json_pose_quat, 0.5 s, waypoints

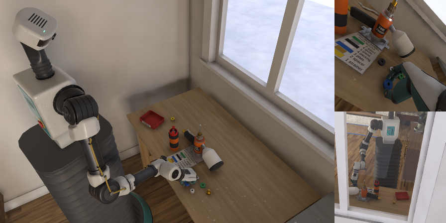R 341 -389 24, 0 0 -100, 97 -25 0, 24, tips 15 27 124, 24 66 125, 7 66 125, -10 43 56, -22 42 51. Base. Camera -225 -914 1213, 49 56 -66, 72 -69 -5
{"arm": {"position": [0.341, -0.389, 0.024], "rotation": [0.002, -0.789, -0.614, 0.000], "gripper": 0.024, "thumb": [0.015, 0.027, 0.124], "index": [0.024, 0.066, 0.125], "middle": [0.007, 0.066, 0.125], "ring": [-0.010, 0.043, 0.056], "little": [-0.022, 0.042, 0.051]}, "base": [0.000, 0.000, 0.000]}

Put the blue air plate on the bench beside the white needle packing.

{"arm": {"position": [0.341, -0.389, 0.016], "rotation": [-0.001, -0.784, -0.620, 0.001], "gripper": 0.009, "thumb": [0.016, 0.036, 0.122], "index": [0.023, 0.059, 0.124], "middle": [0.006, 0.063, 0.124], "ring": [-0.010, 0.043, 0.055]}}
